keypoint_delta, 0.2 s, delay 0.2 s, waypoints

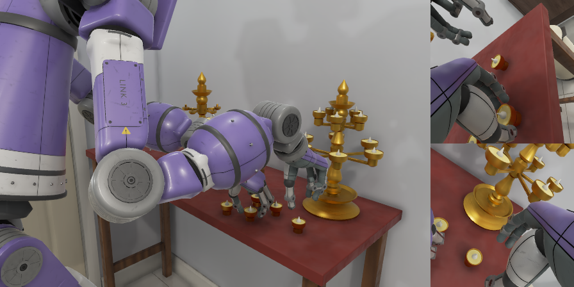R 191 332 703, 4 100 4, 79 -6 61, 52, tips 15 13 124, 24 80 125, 6 80 125, -10 40 66. L 88 402 785, 13 95 27, -96 5 29, 34, tips 15 -23 125, 23 -72 125, 6 -71 125, -10 -41 66. Base. Camera 431, 0 29 96, 100 -1 0

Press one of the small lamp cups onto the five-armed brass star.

R500500500496500496502500503t500500500i500500500r500501499 L499499500509500498495501502t499499500i500509500m500504500r500500499 B500500500
